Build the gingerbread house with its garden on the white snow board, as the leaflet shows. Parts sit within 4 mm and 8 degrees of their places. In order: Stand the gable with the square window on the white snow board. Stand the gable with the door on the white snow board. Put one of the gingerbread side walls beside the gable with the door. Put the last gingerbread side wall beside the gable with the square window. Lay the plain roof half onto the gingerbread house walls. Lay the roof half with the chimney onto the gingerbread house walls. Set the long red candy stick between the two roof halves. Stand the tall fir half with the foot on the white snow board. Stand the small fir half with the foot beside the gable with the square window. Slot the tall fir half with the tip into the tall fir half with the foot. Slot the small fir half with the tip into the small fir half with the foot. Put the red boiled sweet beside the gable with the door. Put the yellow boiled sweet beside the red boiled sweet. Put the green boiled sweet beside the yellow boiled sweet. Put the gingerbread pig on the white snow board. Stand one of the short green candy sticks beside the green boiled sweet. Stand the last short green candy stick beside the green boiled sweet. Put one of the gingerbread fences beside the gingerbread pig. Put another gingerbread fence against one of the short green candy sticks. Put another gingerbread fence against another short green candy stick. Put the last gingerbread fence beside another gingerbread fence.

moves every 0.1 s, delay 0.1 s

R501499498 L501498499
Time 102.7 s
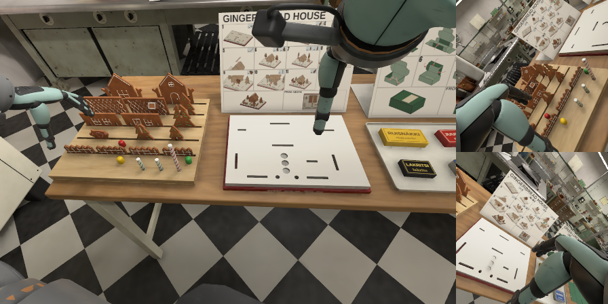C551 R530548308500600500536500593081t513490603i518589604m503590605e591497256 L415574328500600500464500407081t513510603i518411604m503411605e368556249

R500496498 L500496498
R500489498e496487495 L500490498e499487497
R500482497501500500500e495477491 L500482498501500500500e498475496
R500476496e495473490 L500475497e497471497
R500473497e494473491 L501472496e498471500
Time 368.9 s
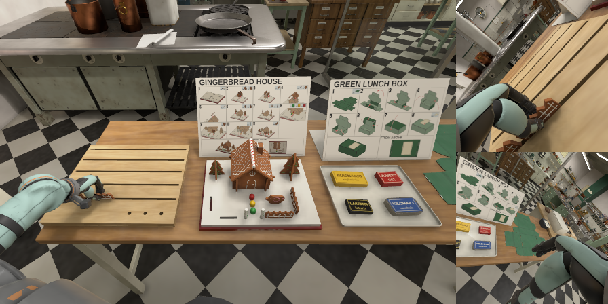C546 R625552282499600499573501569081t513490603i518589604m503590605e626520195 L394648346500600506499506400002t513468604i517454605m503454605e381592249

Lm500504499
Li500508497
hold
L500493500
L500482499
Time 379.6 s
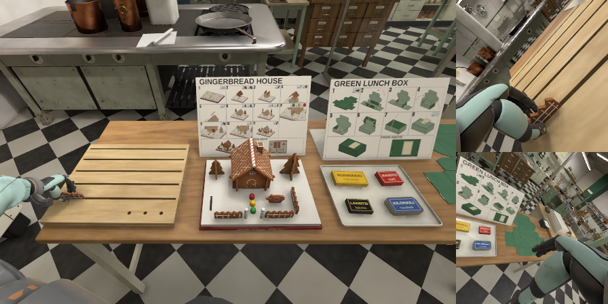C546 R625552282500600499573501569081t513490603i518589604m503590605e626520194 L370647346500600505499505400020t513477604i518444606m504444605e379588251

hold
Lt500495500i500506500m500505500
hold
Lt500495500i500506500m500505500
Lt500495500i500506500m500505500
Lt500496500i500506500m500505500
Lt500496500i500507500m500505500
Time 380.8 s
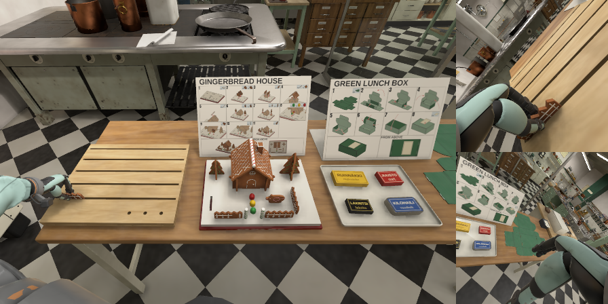C546 R625552282499600499573501569081t513490603i518589604m503590605e626520194 L369647346500600505499505400003t513470605i518455606m504454605e379588251

hold
Lt501489496
hold
hold
L501487499
L503476499501501500500
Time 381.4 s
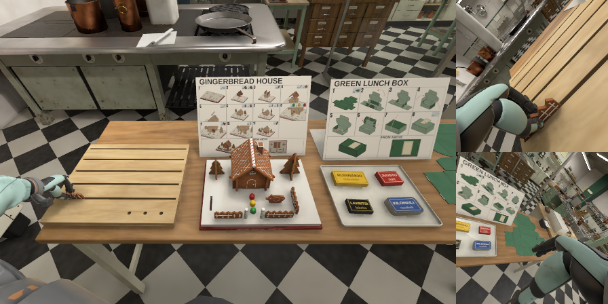C546 R625552282500600499573501569081t513490603i518589604m503590605e626520194 L370647346500600505499505400002t513469604i519455606m504454605e378587250

L510477499500504500500
L520483499500508500500
L533489498500513500500
L542494498500516500500
L546497497500518499500
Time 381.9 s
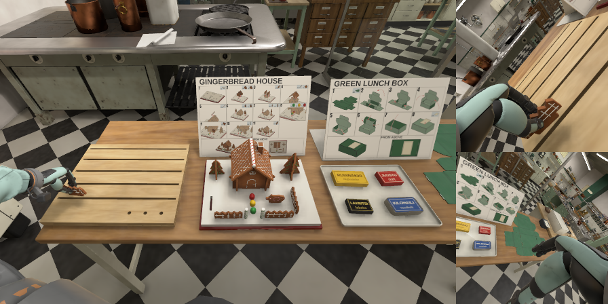C546 R625552282500600499573501569081t513490603i518589604m503590605e626520195 L381638346500600506484506401002t513469604i519455606m504454605e376583249

L547497497500519499500e502503505
L548497497500519499500e502504508
L548497497500519499500e502503511
L548497497500519500500e502503514
L548496498500519500500e502502517
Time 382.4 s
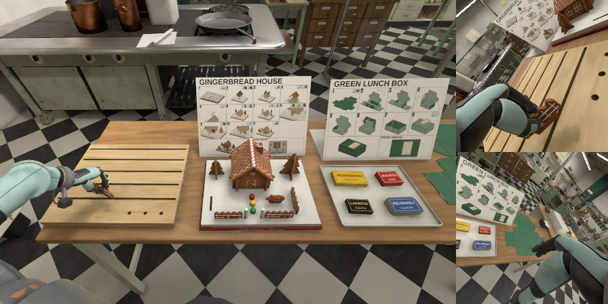C546 R625552282500600499573501569081t513490603i518589604m503590605e626520195 L407637344503600505451506413002t513469604i519455606m504454605e377584254

L548496498499519499500e503503520
L547496498500518499500
L547497498500518499500
L548497497500519499500
L548496497500519500500
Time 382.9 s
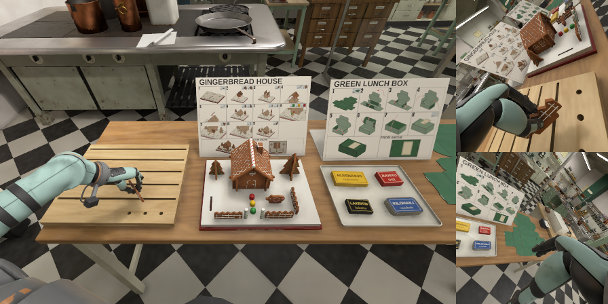C546 R625552282500600499573501569081t513490603i518589604m503590605e626520194 L433636343504600504424506435002t513469604i519455606m504454605e379587266

L548496498500519499500
L547496498500519499500e517512530
L547496497500519499500e520513530
L548496497500518499500e522511532
L548496497500518500500e525510533
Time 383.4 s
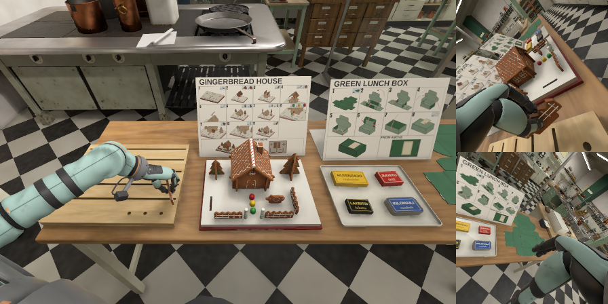C546 R625552282500600499573501569081t513490603i518589604m503590605e626520194 L460635342505600502406506467002t513468604i519455606m504454605e388592282

L547496497500518500500e528511532
L544497498500518499500e530510529
L535503498500514499500
L524507497500510500500
L512509498
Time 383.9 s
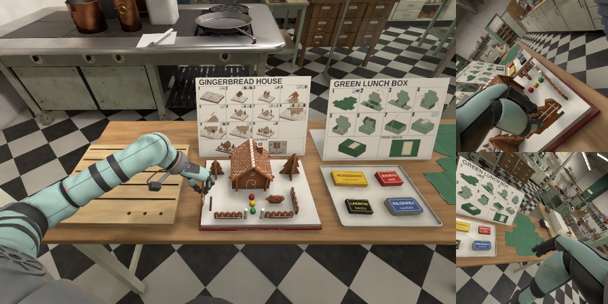C546 R625552282499600499573501569081t513490603i518589604m503590605e625520194 L482636341505600500400505497002t513468604i519455606m504454605e402597296

L503509499500501499500
L499505499
hold
hold
hold
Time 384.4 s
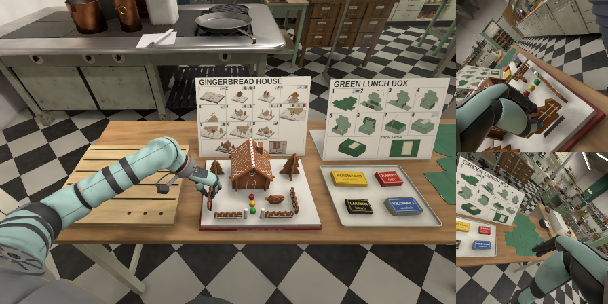C546 R625552282499600499573501569081t513490603i518589604m503590605e626520194 L484639341506600500400506499002t513468604i519455606m504454605e404599296

L500500499501499500500
L499503499501498500500
L499504499501497501500
L499504498502496501500
L499504498502497500500
L499504499
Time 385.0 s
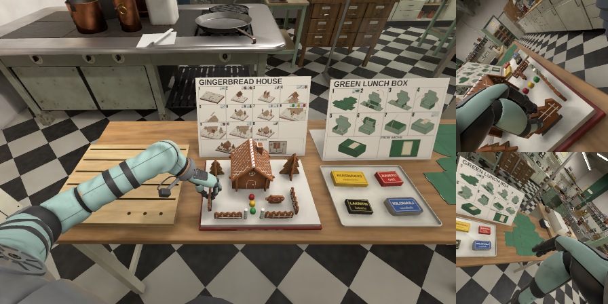C546 R625552282499600499573501569081t513490603i518589604m503590605e625520194 L484642341505600503400505494002t513468604i519455606m504454605e404601293

L500504500
L500504499t503489496m500504498
L499504499
L499505499
L499506500
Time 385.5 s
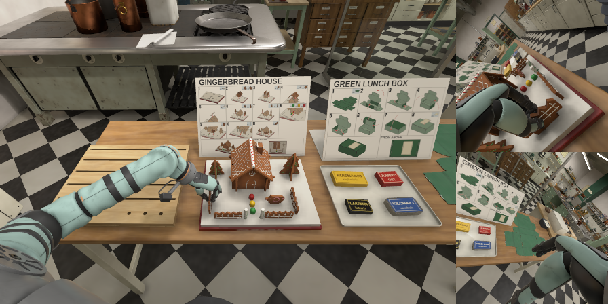C546 R625552282499600499573501569081t513490603i518589604m503590605e625520194 L484645341505600503400506494002t514469604i519455606m503454605e404602293

L499506501
L500498500
L500494500
hold
Lt501489496i498508497
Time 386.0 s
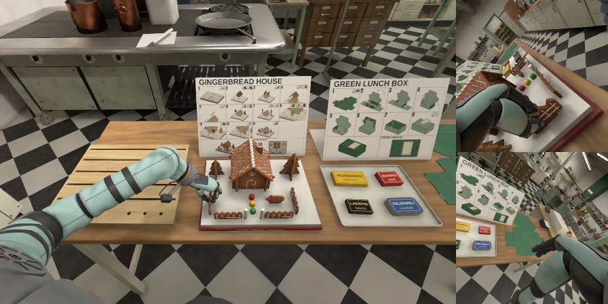C546 R625552282499600499573501569081t513490603i518589604m503590605e625520194 L484645341505600503400505494002t514469604i519455606m503454605e404602292

L499498498
hold
L499499500
L499500501498501499500
L499501501497501499500
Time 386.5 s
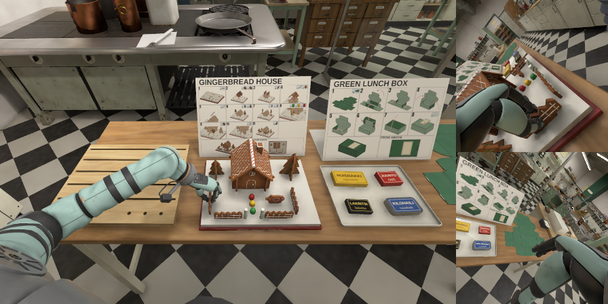C546 R625552282499600499573501569081t513490603i518589604m503590605e625520194 L484645341505600503400506494002t513468604i518455606m503454605e404602293

L499502500498501499500
L499503500
L499502499
hold
Lt500490497
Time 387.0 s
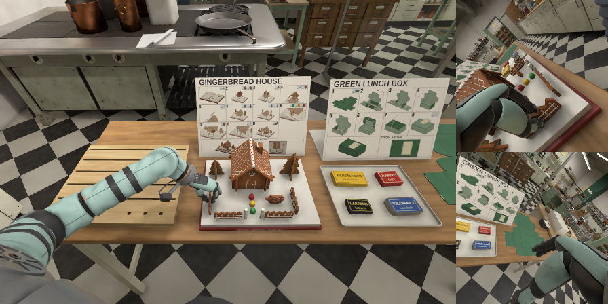C546 R625552282499600499573501569081t513490603i518589604m503590605e625520194 L484647341507600500400507495002t513468604i518455606m503454605e405602293

hold
Lt500493498i500506498m500503498
Lt501498499i500502499m500501499
Lt501500500i500499500m500499500
Lt500501500i500498500m500498500
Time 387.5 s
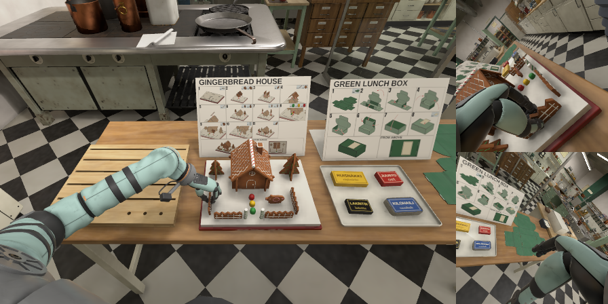C546 R625552282499600499573501569081t513490603i518589604m503590605e625520194 L484647341507600500400507495004t513470604i518454606m503453605e405602293

Lt500502500i500498500m500498500
Lt500503500i500498500m500497500
Lt500504500i499497500m500496500
Lt500502500i500495500
hold
